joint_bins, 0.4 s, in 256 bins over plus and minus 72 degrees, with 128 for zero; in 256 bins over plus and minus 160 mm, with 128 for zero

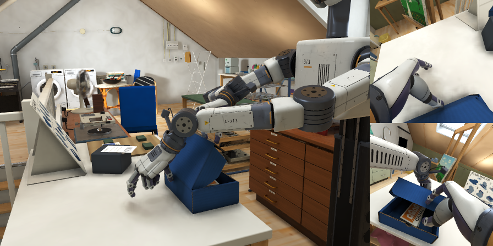R joints 61 26 -70 113 15 -73 82, 581 32 1014, 34 35 -87, 93 3 37, 58, tips 12 2 124, 23 50 124, 4 100 125, -10 43 56, -21 42 51. L joints 74 11 -76 42 70 -51 40, 763 53 897, -12 -35 -93, -99 -3 14, 96, tips 15 12 123, 24 -104 125, 6 -106 125, -10 -40 66, -22 -39 59. Torso joints 710. Base. Camera 973 883 1264, -35 -91 -22, -93 36 -3

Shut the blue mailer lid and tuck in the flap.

122 130 125 131 110 131 133 133 128 128 128 128 128 128 127 119 128 128 128 128 128 128 128 128 128 128 128 128 128 128 255 128 128 128 128 128 128 128 128 128 128 128 128 128 128 128 128 128 128 128
